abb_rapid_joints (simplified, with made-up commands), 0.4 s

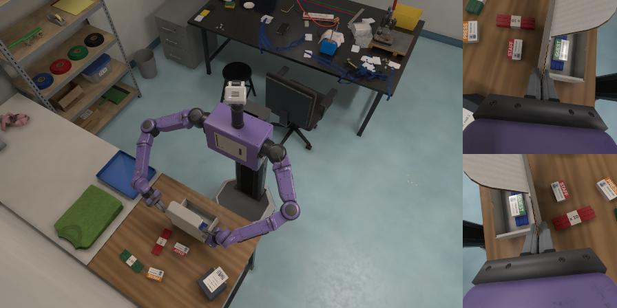R joints 66 60 101 90 97 68 -88, 545 -204 164, 9 65 -76, 100 -8 4, 7. L joints 67 44 100 88 89 66 -78, 551 86 164, 3 -66 -75, -100 0 -4, 7. Torso joints 814. Base. Camera 901 524 1800, -45 -30 -84, -51 86 -4
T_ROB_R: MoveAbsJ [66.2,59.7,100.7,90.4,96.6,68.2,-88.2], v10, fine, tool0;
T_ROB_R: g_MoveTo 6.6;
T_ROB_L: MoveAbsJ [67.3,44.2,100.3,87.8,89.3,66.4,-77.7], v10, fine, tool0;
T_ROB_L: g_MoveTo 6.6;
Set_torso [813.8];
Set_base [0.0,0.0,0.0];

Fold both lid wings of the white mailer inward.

T_ROB_R: MoveAbsJ [64.4,62.8,101.4,95.6,95.3,61.5,-79.0], v60, fine, tool0;
T_ROB_R: g_MoveTo 4.9;
T_ROB_L: MoveAbsJ [66.0,47.2,100.5,93.7,85.9,59.9,-66.3], v60, fine, tool0;
T_ROB_L: g_MoveTo 5.0;
